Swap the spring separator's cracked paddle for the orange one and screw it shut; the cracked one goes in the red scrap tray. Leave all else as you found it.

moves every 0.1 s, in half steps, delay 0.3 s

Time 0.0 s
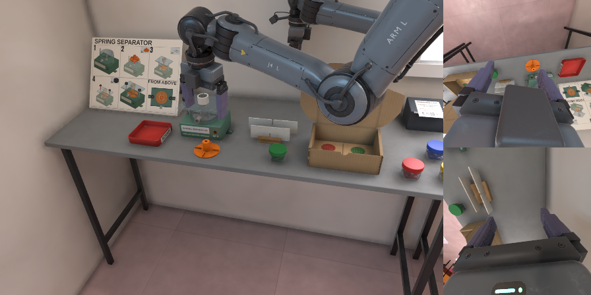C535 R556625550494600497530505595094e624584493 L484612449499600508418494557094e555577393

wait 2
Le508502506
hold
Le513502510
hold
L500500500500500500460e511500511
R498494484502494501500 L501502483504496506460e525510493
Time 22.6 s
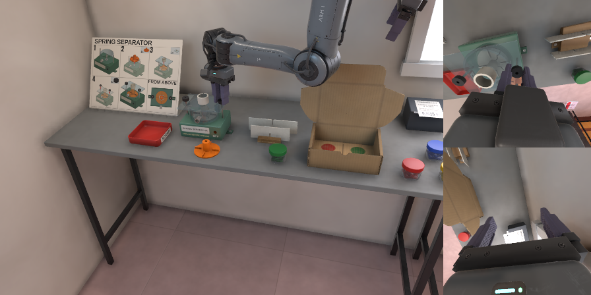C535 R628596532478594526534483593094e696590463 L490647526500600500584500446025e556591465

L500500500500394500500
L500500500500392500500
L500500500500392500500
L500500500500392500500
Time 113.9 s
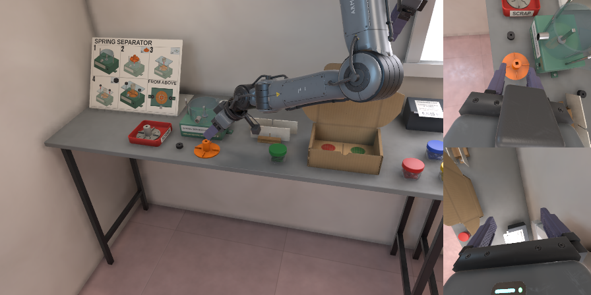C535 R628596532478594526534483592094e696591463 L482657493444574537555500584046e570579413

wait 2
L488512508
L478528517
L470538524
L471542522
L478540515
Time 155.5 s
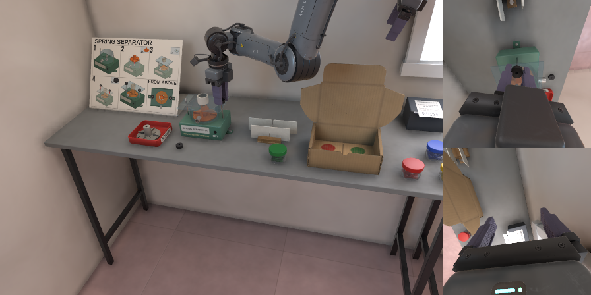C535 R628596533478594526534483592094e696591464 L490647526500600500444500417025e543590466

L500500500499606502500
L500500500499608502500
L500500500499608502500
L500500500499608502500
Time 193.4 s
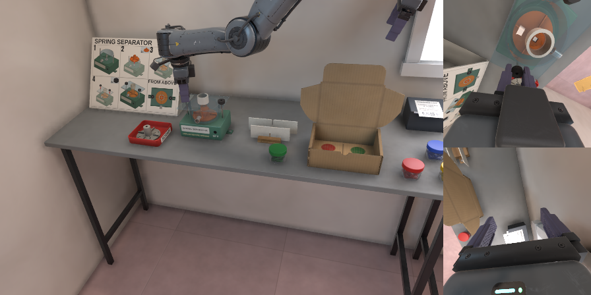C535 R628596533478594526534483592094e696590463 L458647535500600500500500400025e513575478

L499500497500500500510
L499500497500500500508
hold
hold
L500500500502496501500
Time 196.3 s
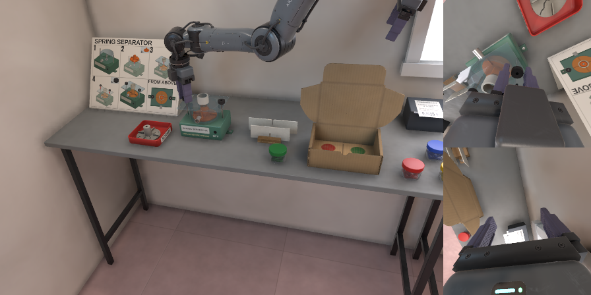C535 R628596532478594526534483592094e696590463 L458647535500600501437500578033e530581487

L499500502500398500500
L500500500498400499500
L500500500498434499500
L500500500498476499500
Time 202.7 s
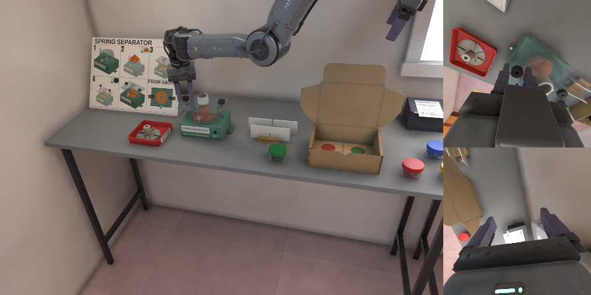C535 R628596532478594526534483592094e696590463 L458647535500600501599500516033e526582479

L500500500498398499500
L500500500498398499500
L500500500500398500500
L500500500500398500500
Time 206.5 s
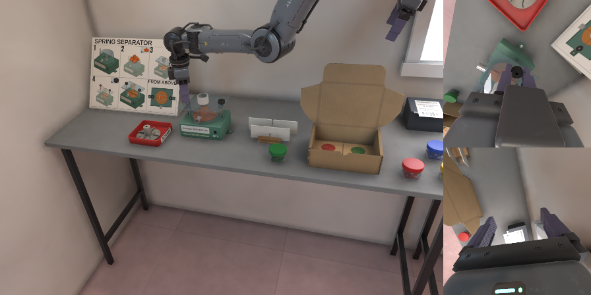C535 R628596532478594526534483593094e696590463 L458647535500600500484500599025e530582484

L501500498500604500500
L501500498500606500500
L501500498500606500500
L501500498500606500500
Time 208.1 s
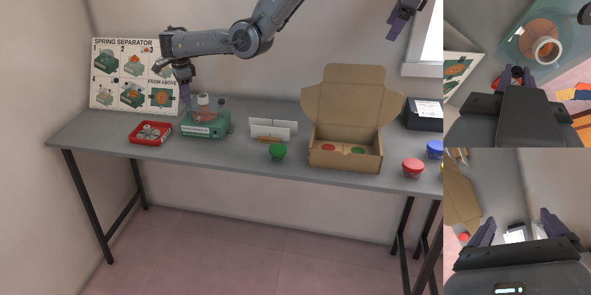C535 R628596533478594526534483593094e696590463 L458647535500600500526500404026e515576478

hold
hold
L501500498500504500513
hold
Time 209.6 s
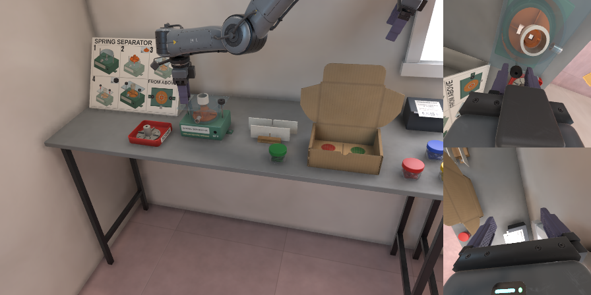C535 R628596532478594526534483593094e696590463 L458647535500600500494500400038e511573477

L502484501500422500500e538522512
L500482500500408500500e546524515
L500480500500402500500
L500480500500402500500
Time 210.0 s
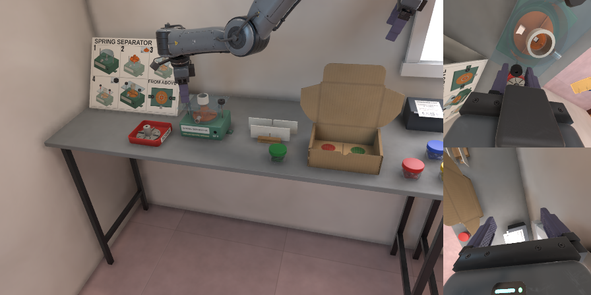C535 R628596532478594526534483593094e696590463 L458646535500600500511500401038e513575478

L500480500500402500500
L504480500500402500500
L512480497500402500500
L533486490498418499500
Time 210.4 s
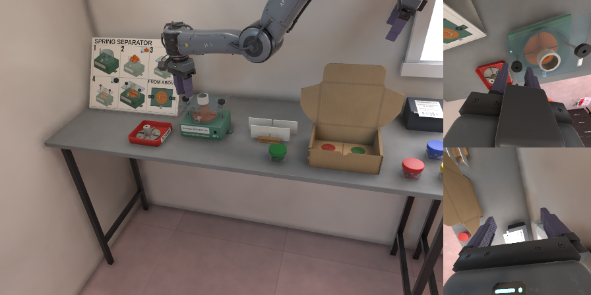C535 R628596532478594526534483592094e696590463 L458642535500600500579500439038e523580481

L567492481498458499500
L593498475500488500500
L602502470
L595504471
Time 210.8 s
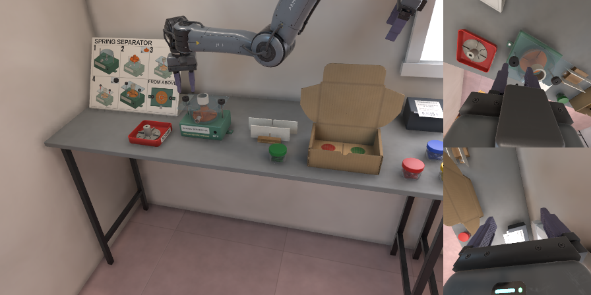C535 R628596533478594526534483592094e696590463 L461637534500600500600500506038e532584481

L580510476
L560522482
L530538491
L508542497
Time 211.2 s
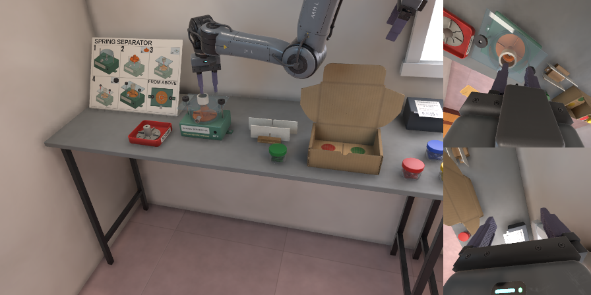C535 R628596532478594526534483593094e696590463 L482637528500600501599500511038e552590474

L500532500
L499520502
L500510500
hold
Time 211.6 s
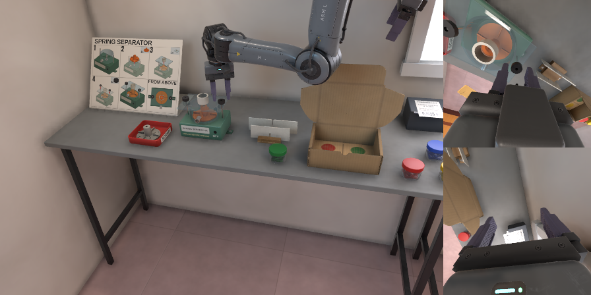C535 R628596532478594526534483593094e696590463 L491643526500600500599500511038e557591467

hold
L500500500500500500477
hold
hold
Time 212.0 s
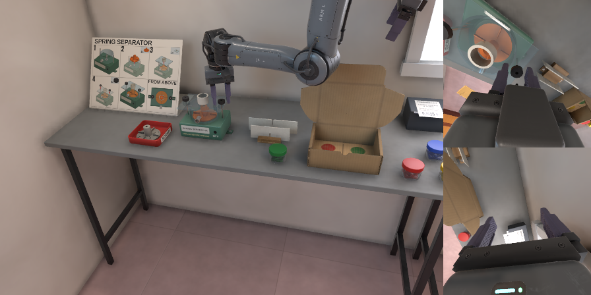C535 R628596532478594526534483593094e696590463 L490647526500600500599500511038e556591466

hold
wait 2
L500500500500502500500
L500500500500522500500
L500500500500544500500
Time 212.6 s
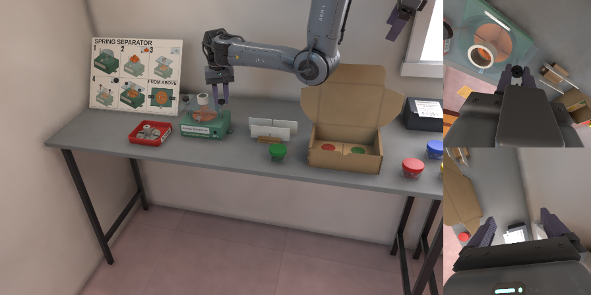C535 R628596532478594526534483593094e696590463 L490647526500600500599500511025e556591466

L500500500500556500500
L500500500500560500500
L501500503500562500500
L502500501500560500500
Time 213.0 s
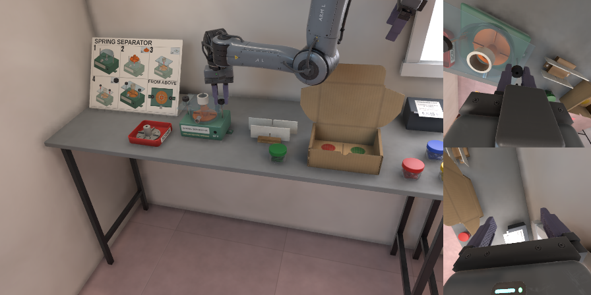C535 R628596532478594526534483593094e696590463 L490647526500600500600500495025e556591467

L500500500500546500500
L500500500500532500500
L500500500500524500500
L500500500500522500500
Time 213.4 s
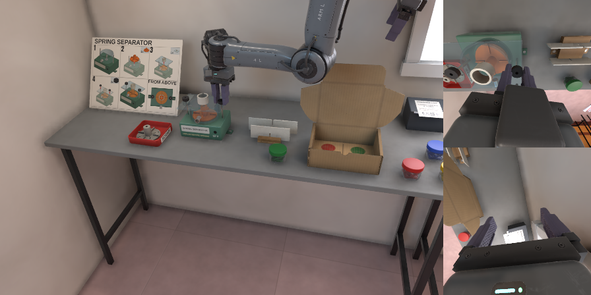C535 R628596532478594526534483593094e696590463 L490647526500600500586500448025e555591469

L500500500500500500500
hold
hold
hold
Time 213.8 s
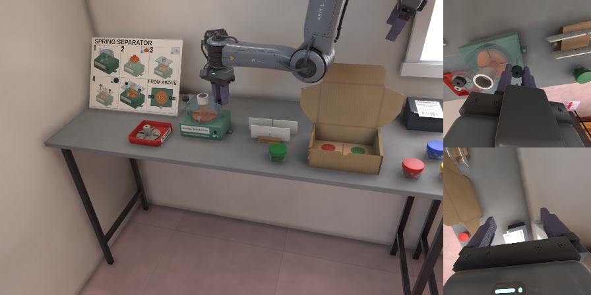C535 R628596532478594526534483592094e696590463 L490647526500600500577500436025e554591470

hold
L500500500500498500518
hold
hold
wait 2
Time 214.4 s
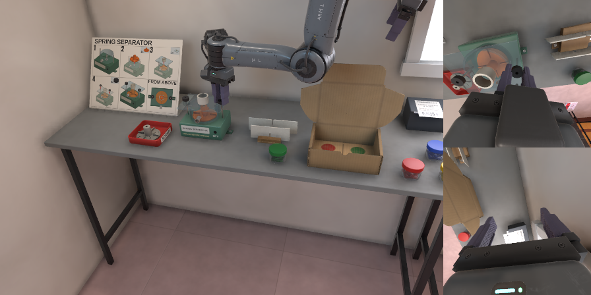C535 R628596532478594526534483592094e696590463 L490647526500600500579500438025e554591470

L500490500500486500500
L500474500500466500500
L493458497507444505500
L481450490516428513500
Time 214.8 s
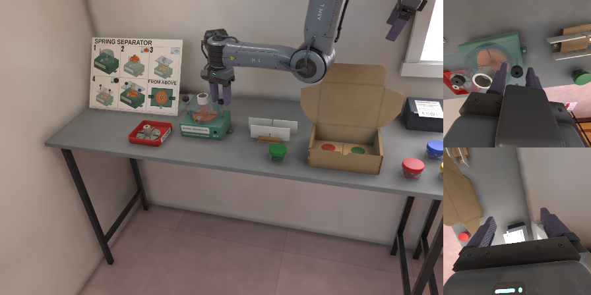C535 R628596532478594526534483593094e696590463 L490647526500600500580500440043e554591470

L466450477527420518500
L455452472535418519500
L442458462536420518500
L429466448534424517500
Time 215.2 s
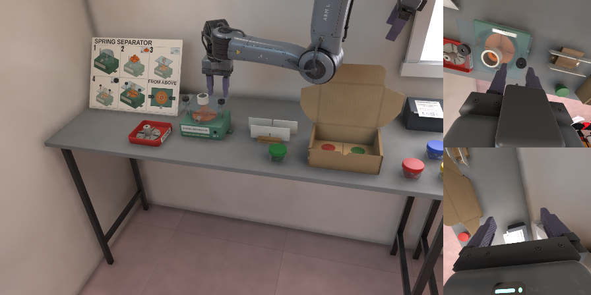C535 R628596533478594526534482592094e696590463 L488639525494600505596507475043e559591468

L423472441534428517500
L422474438534430517500
L424476439533432514500
L426476440533436514500
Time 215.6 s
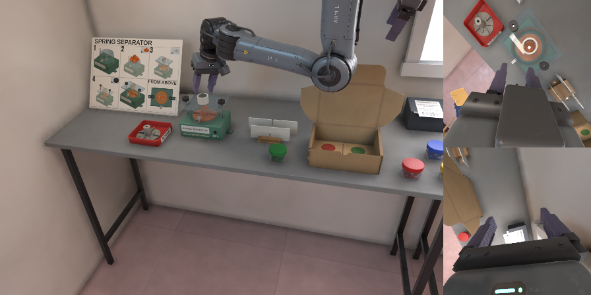C535 R628596533478594526534483593094e696590463 L474629514469592522587518545043e565592456

L433478448530444515500
L445482455524454515500
L460486466518468510500
L475490478512480507500
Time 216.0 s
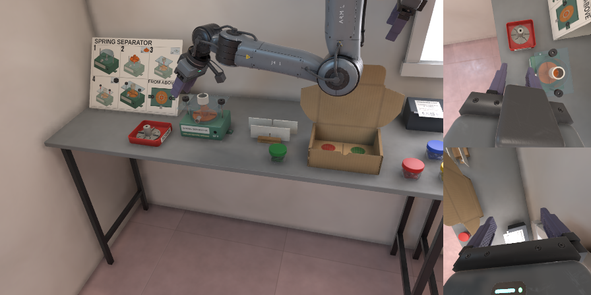C535 R628596532478594526534483593094e696590463 L457623501447582524552509585043e566591449

L487496490507488505500
L495500496
hold
hold
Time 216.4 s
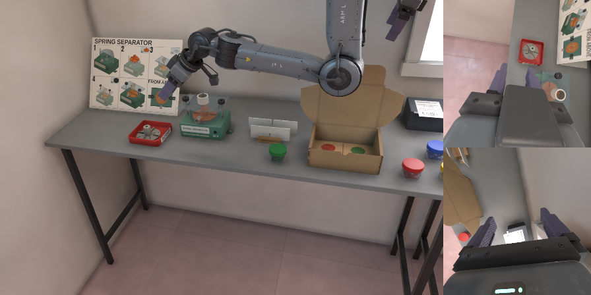C535 R628596532478594526534483592094e696590463 L449620494437575521532501595043e567591448

hold
hold
hold
hold
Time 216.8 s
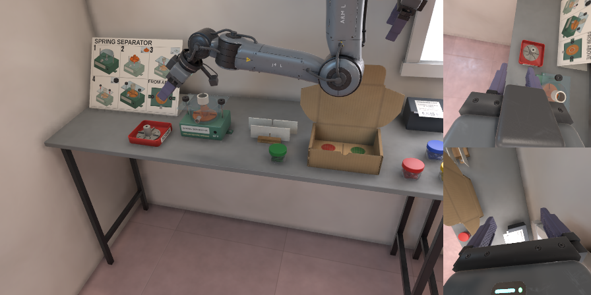C535 R628596532478594526534483593094e696590463 L449620494436574520530500595043e567591448

hold
hold
hold
hold
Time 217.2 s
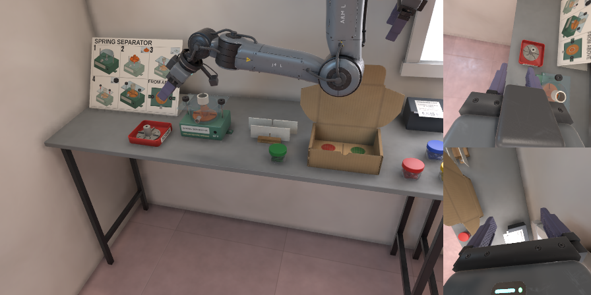C535 R628596532478594526534483592094e696590463 L449620494436574520530500595043e567591448

done
